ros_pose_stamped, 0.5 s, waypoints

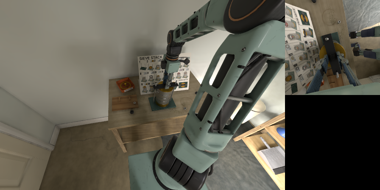R 464 -115 208, 0 0 -100, -100 -1 0, 33. Base. Head -10 50. Camera -4 122 692, 63 -11 -77, -17 -98 0
pose: {position: {x: 0.4640, y: -0.1146, z: 0.2082}, orientation: {x: 0.712, y: -0.702, z: 0.000, w: 0.002}}
gripper: {position: 0.0332}
base: {forward: 0.0000, left: 0.0000, turn_left: 0.000}
head: {pan: -0.174, tilt: 0.872}

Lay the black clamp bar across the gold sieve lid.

pose: {position: {x: 0.4640, y: -0.1146, z: 0.2072}, orientation: {x: 0.712, y: -0.702, z: 0.000, w: 0.002}}
gripper: {position: 0.0514}
base: {forward: -0.0001, left: 0.0000, turn_left: 0.000}
